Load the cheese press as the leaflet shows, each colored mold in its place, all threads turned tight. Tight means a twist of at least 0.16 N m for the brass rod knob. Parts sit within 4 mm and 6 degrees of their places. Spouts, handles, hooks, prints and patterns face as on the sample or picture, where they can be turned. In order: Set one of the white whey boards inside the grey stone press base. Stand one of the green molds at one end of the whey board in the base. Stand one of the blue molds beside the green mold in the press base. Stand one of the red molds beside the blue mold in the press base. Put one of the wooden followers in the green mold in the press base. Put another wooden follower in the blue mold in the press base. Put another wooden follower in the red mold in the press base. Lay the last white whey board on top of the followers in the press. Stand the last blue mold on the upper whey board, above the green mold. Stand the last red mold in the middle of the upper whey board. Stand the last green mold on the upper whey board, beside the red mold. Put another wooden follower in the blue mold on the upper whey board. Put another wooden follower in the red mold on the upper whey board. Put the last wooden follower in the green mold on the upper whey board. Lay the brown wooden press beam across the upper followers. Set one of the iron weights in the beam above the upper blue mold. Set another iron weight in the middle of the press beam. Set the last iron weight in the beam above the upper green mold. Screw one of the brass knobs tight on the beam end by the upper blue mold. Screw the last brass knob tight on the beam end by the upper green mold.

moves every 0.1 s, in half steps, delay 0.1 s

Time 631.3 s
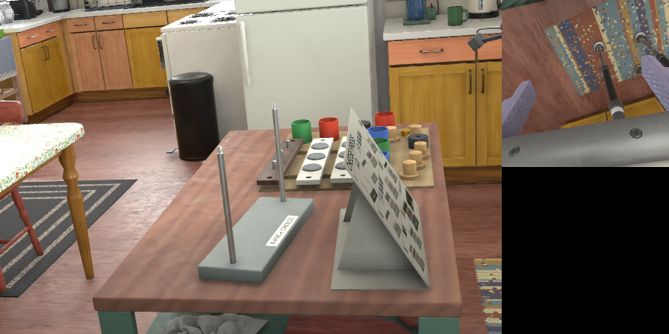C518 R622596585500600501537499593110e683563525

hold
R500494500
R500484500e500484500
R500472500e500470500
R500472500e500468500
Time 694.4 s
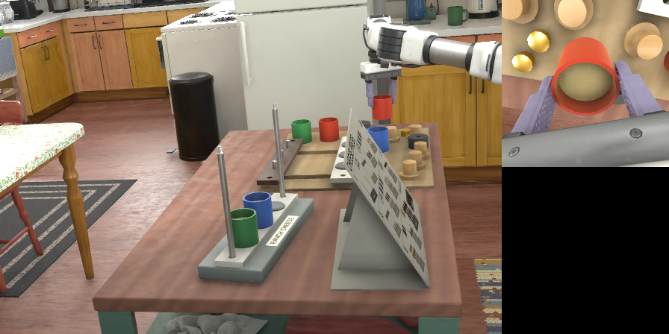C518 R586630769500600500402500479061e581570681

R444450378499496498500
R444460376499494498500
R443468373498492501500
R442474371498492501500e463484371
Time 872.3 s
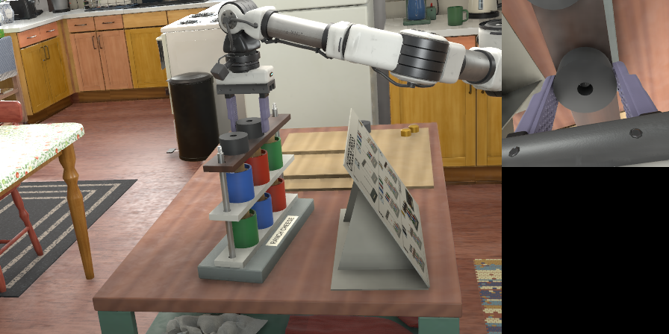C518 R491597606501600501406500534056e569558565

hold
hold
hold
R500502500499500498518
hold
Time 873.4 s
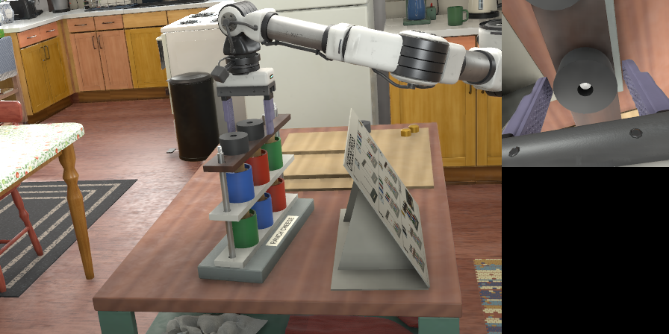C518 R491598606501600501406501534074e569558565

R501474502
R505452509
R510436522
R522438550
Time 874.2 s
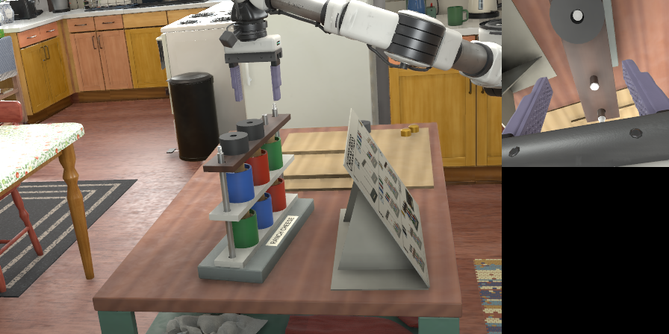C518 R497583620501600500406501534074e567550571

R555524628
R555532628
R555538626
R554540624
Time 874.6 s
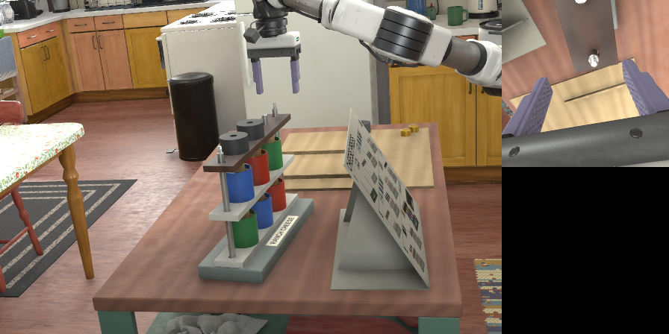C518 R509587646501600500406501534074e563549577

R554542624
R554542624
R556544624
R554542624501500502500
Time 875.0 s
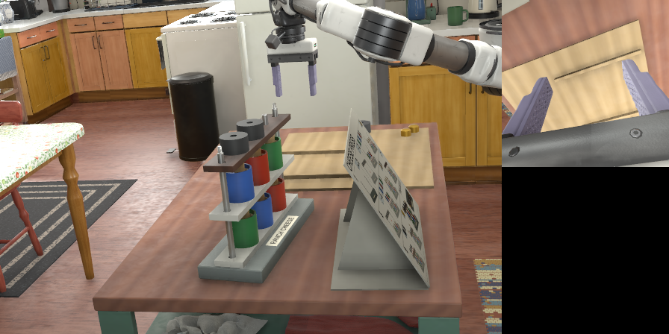C518 R519594667501600500406501534074e555549589

R554542624
R554542624
R554544624
R554544624
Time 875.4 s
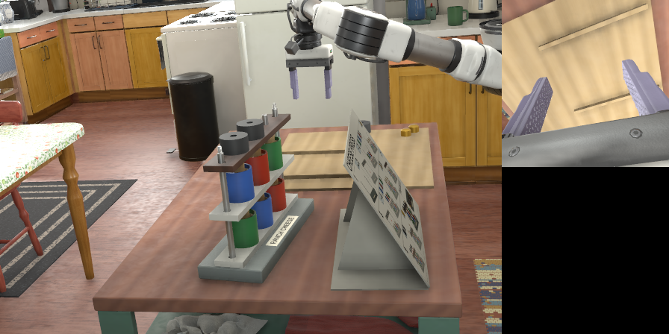C518 R531604695501600499406501534074e549550608

R556542624
R556542624
R554542624
R554542624
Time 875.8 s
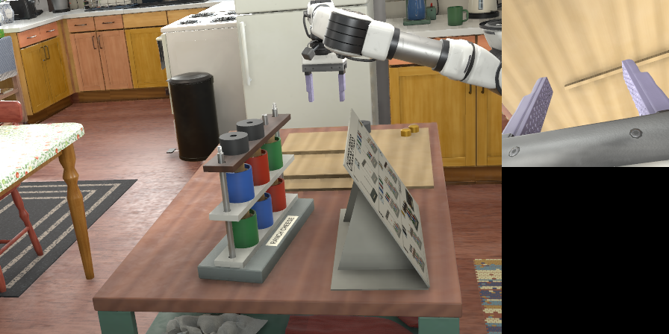C518 R543613720501600499406501534074e546553631

R554542624
R556542622
R554542622
R554544622
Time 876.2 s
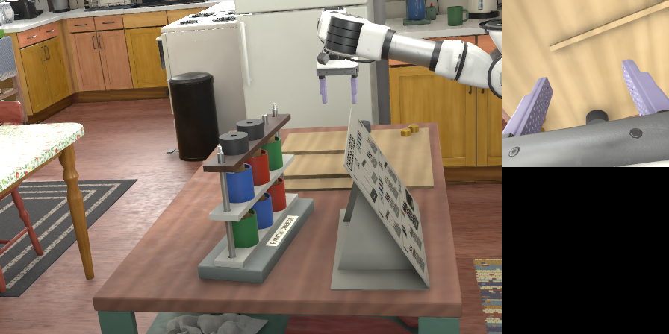C518 R554621745501600499406501534074e549559656

R554544622
R553546620
R550546615
R544542600
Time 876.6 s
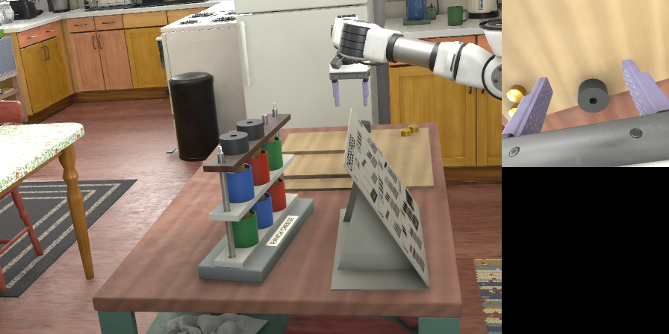C518 R565631769501600498406502534074e560567680

R534536578
R520528552
R510520530
R504512514502500499500
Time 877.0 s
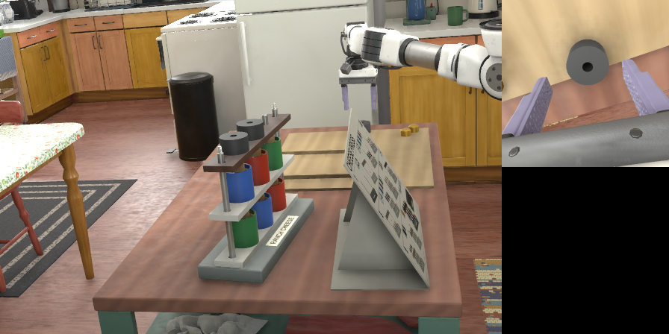C518 R573639786501600498406501534074e575574696

hold
hold
hold
R498508501
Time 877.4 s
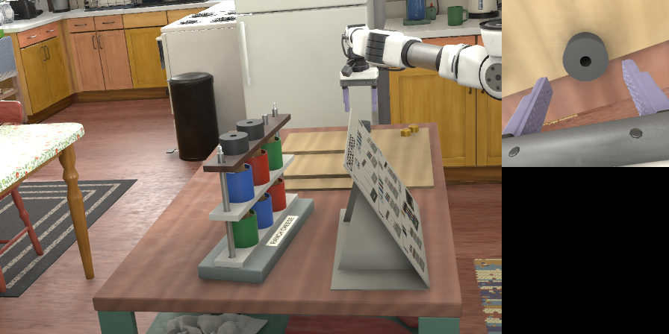C518 R573640787501600499406501534074e577575698

R498518501
R499538498
R499550498
R499556498
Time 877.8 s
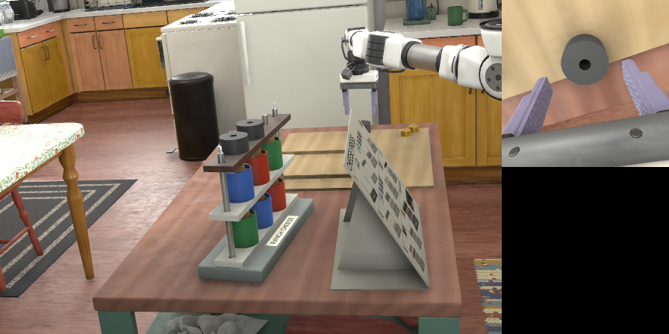C518 R573644787501600499406501534074e577577698

R498550501
R501536502
R500524500
hold
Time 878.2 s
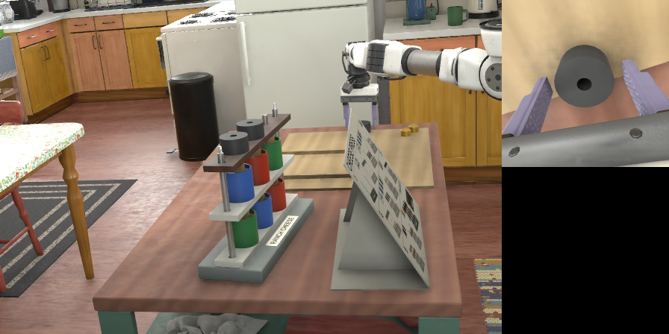C518 R573654787501600499406501534074e577582698

R500504500
hold
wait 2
R500500500500500500477
hold
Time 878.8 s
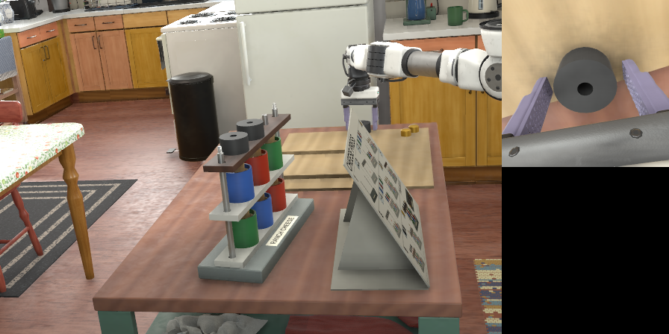C518 R573655787501600499406501534074e577583698

hold
hold
hold
hold
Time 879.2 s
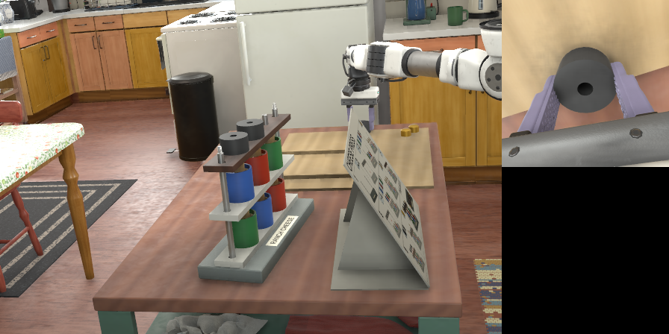C518 R573655787501600499406501534052e577583698

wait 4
R500494500
R500484500
R495466489
R486446473
R473432447
R464428421
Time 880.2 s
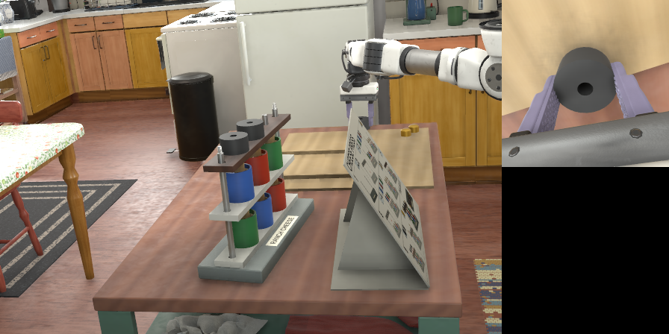C518 R572650785501600499406501534052e573580696

R454430400
R449434389500500500500
R449436387
R448438386
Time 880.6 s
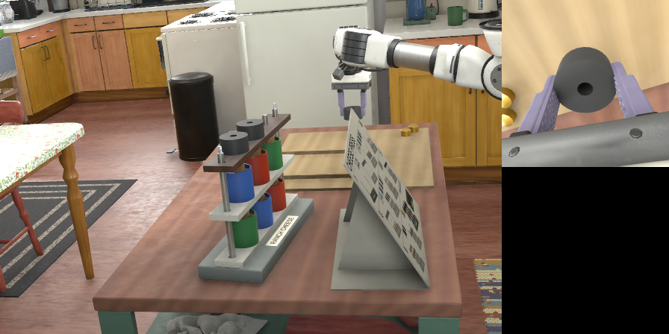C518 R564636767501600500406501534052e558569677

R448438384
R445440382e464456383
R446442384e475456385
R446444384
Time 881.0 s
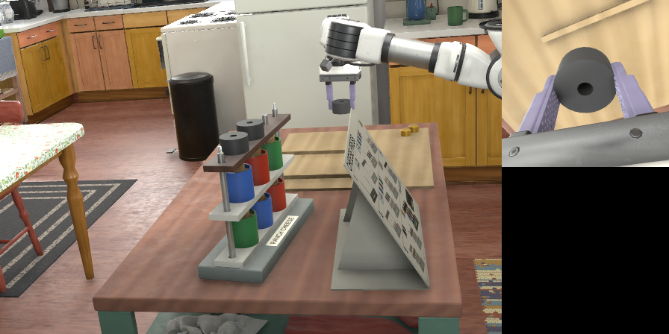C518 R553624744501600500406501534052e548560654

R447444382
R447442382
R445442382
R446442384
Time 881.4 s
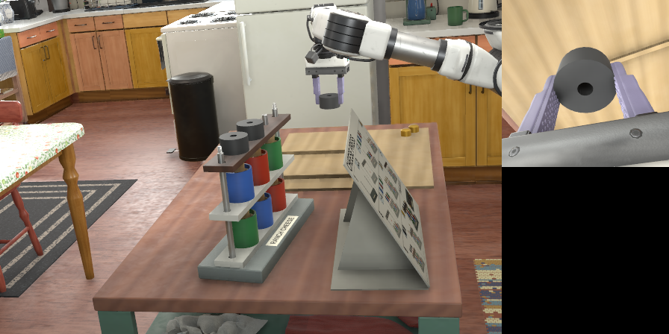C518 R542614721501600500406501534052e546553631

R446444384
R448444384
R447442382
R445442382
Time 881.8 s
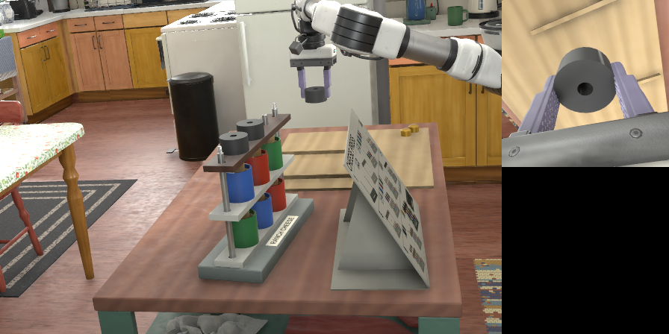C518 R532603698501600500406501534052e549549609

R445444382
R445444382
R447446382
R445448382
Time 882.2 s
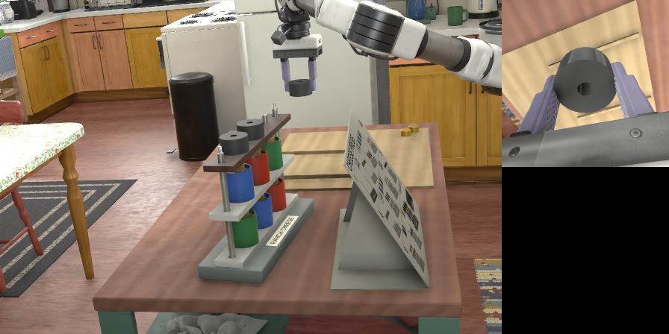C518 R521592674501600501406501534052e555547592

R445454380
R444458378
R447470380
R448482384
